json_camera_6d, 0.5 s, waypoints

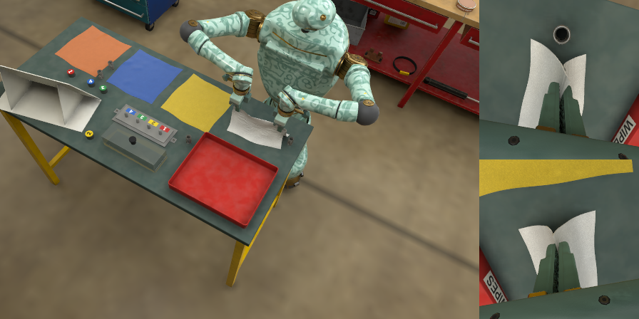R -5 -227 1690, -8 50 86, 47 -74 48, 2. L 176 -135 1659, -8 51 86, -45 75 -48, 3. Base. Camera 2271, 9 -51 -85
{"right": {"position": [-0.005, -0.227, 1.690], "rotation": [-0.881, -0.441, 0.171, 0.465, -0.744, 0.480], "gripper": 0.002}, "left": {"position": [0.176, -0.135, 1.659], "rotation": [0.888, 0.426, -0.171, -0.452, 0.750, -0.482], "gripper": 0.003}, "base": [0.000, 0.000, 0.000]}

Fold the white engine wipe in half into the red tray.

{"right": {"position": [-0.001, -0.251, 1.649], "rotation": [-0.881, -0.441, 0.171, 0.466, -0.744, 0.479], "gripper": 0.000}, "left": {"position": [0.180, -0.157, 1.620], "rotation": [0.888, 0.430, -0.164, -0.453, 0.755, -0.474], "gripper": 0.005}, "base": [0.000, 0.000, 0.000]}
